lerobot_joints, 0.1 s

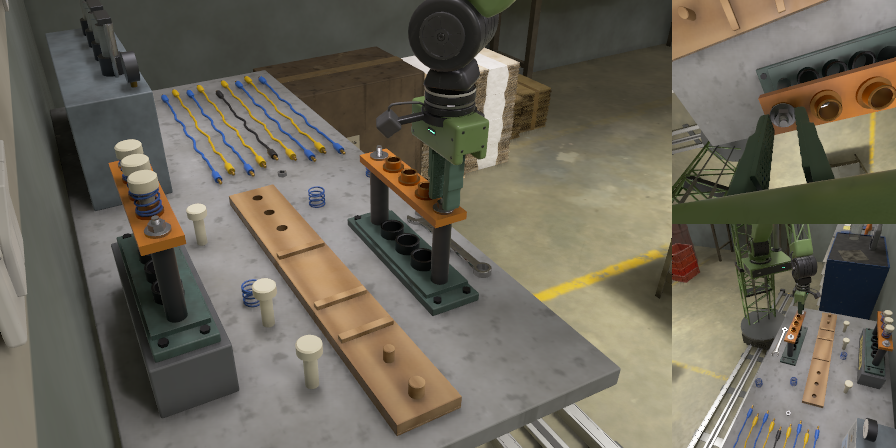R joints 6 37 109 0 34 130, 803 -74 153, 0 0 -100, 69 -72 0, 25. Torso joints 688. Base. Camera 660 679 600, 32 -79 -53, -94 -35 -4
{"j1.pos": 5.7, "j2.pos": 37.0, "j3.pos": 109.2, "j4.pos": 0.2, "j5.pos": 33.9, "j6.pos": 130.1, "grip.pos": 24, "t1.pos": 687.8, "forward.pos": 0.0, "left.pos": 0.0, "turn_left.pos": 0.0}

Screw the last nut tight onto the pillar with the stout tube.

{"j1.pos": 5.7, "j2.pos": 35.6, "j3.pos": 108.6, "j4.pos": 0.2, "j5.pos": 35.9, "j6.pos": 130.1, "grip.pos": 24, "t1.pos": 687.9, "forward.pos": -0.1, "left.pos": 0.1, "turn_left.pos": 0.0}
